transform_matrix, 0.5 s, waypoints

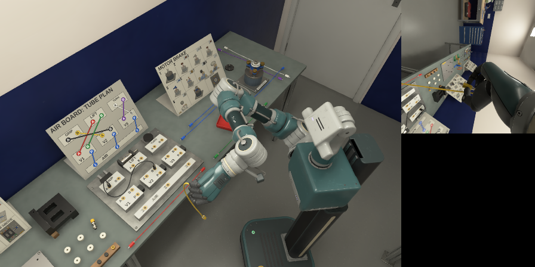R 505 99 1272, 70 -33 -63, 42 91 0, 2, tips 18 34 106, 18 56 108, 7 45 62, -10 43 56, -22 42 51. Base. Camera 523 527 2100, -6 -61 -79, -99 10 0
matrix: -0.572 0.425 0.702 0.505 0.270 0.905 -0.328 0.099 -0.774 0.002 -0.633 1.272; gripper: 0.002; thumb: 0.018 0.034 0.106; index: 0.018 0.056 0.108; middle: 0.007 0.045 0.062; ring: -0.010 0.043 0.056; little: -0.022 0.042 0.051
base: 0.000 0.000 0.000

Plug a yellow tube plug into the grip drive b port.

matrix: -0.572 0.424 0.702 0.505 0.270 0.905 -0.327 0.097 -0.775 0.002 -0.633 1.273; gripper: 0.000; thumb: 0.018 0.041 0.103; index: 0.020 0.049 0.104; middle: 0.007 0.046 0.062
base: 0.007 0.006 -0.003
